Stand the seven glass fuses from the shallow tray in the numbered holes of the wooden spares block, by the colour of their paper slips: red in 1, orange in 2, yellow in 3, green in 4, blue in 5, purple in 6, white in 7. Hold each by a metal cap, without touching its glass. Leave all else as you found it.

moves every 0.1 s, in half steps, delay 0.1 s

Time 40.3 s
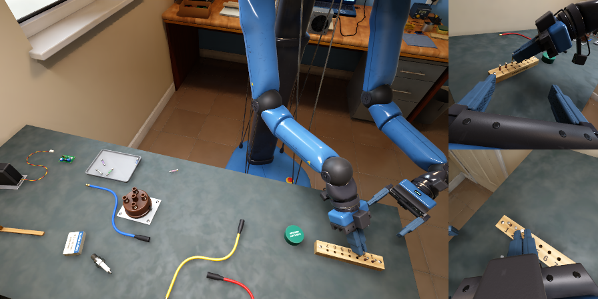C549 R594663299536571439414500450006e537624406 L616658319419534453450500586094e638625422

R500510500
R500506500
R500506500
R500508500
hold
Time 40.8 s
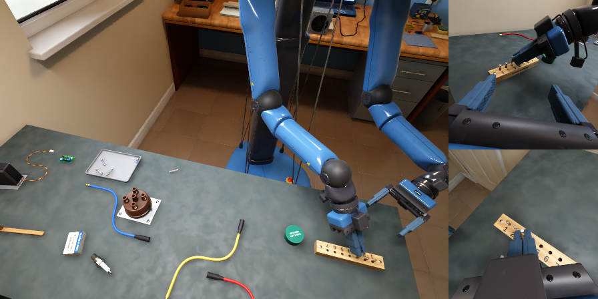C549 R594665299536571439414500450006e537624406 L616658319419534453450500586094e638625422

hold
hold
R500504500
R500508500
R500506500
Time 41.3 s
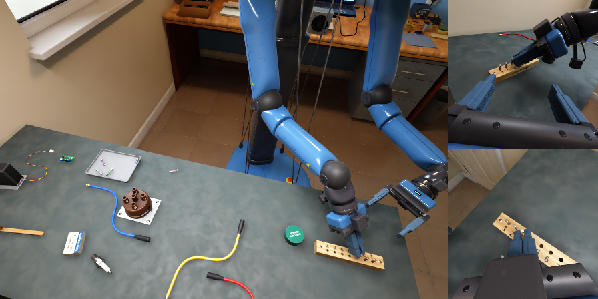C549 R594667299536571439414500450006e537624406 L616658319419534453450500586094e638625422

R500504500500500500510
hold
hold
hold
hold
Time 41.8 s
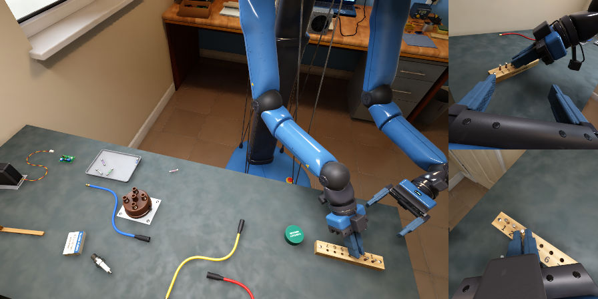C549 R594668299536571439414500450015e537624406 L616658319419534453450500586094e638625422

hold
hold
hold
R492478506
R479456512500504497500
R445446527508524487500
